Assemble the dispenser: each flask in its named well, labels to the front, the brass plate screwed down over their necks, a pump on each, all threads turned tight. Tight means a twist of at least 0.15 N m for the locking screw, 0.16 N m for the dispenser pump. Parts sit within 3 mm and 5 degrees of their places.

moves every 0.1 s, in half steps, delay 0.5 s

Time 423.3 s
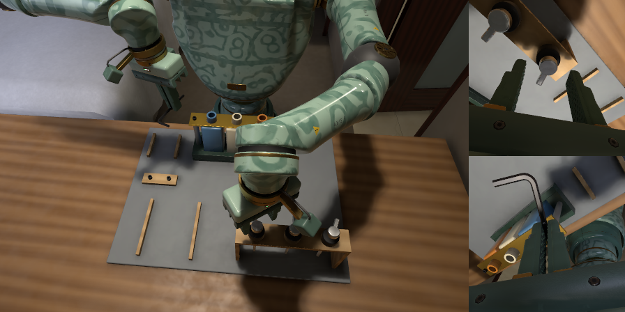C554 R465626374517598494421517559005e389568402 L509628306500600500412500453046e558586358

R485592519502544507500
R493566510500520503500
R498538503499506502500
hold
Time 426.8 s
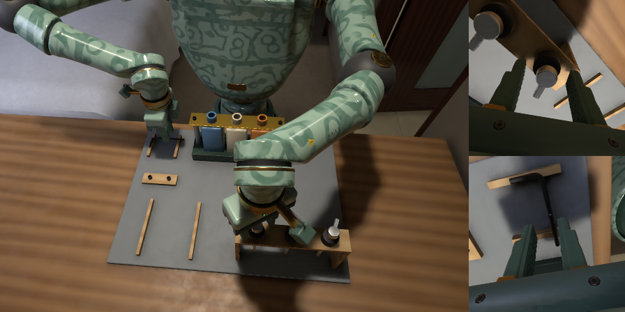C554 R452661385502600503506497600025e387581401 L509636306500600500411500453046e558590358

R433416443
R436420446498500503500
R439426451
R452442463
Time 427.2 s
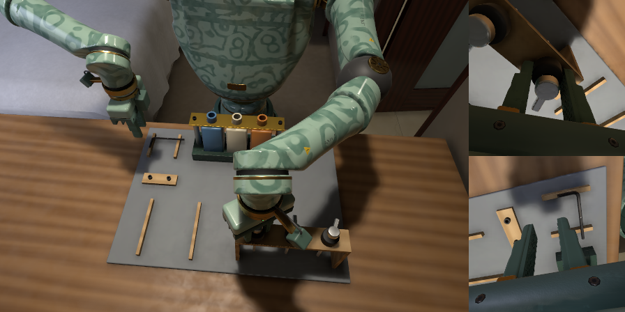C554 R438643374502600502506498600025e380571411 L509640306500600500411500454031e558593358

R470462474
R485480486
hold
hold
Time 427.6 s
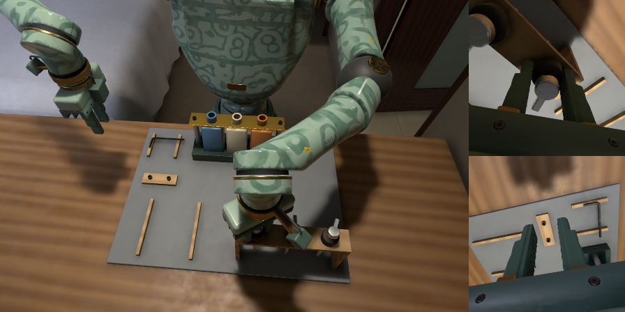C554 R424626362501600501506499600025e378566417 L509640306500600500411500454031e558593358

hold
L500482500500488500500
L500460500500472500500
L500424500498452499500
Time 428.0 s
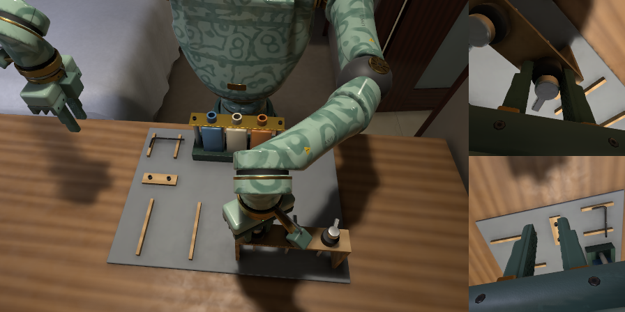C554 R418619357500600500506500600025e379563417 L509640306500600500411500454031e558593358

L500398503498434499500
L500380503500424500500
L498378509500418500500
L487388533500410500500
